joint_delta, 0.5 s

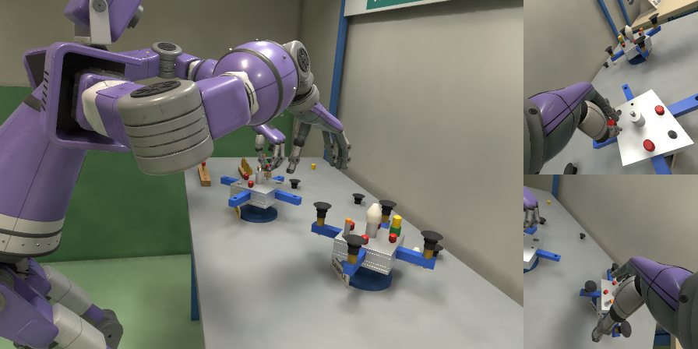R joints 107 94 -64 124 -100 71 -148, 433 -369 251, 0 0 -100, 100 0 0, 96, tips 15 -12 123, 21 106 124, 4 106 125, -13 107 122. L joints 129 23 -113 91 95 -36 11, 550 -42 142, 0 0 -100, -54 84 0, 8, tips 15 -32 124, 24 -54 126, 6 -56 125, -10 -42 56. Torso joints 422. Base. Camera -81 -939 468, 53 79 -31, 84 -54 6

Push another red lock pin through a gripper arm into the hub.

Rt500500500r500500500 L487498495497484511507492t501490497i498506498m500505498r500500500 B500500500
